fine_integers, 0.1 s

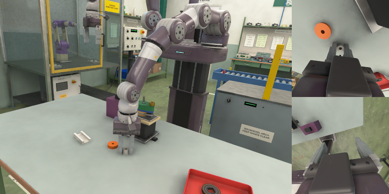R 325 -384 369, 0 -1 -100, 0 -100 1, 94. L 541 110 16, 1 0 -100, -67 74 0, 27. Base. Camera 1006 547 438, -75 -58 -31, -63 77 7
32464,-38385,36923,31333,-1,-17,9400,54125,10973,1598,-11290,29258,-50,2658,0,0,0

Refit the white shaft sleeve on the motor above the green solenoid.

32497,-38378,36918,31331,0,-15,9400,54106,10977,1599,-11295,29268,-28,1660,-6,-14,2
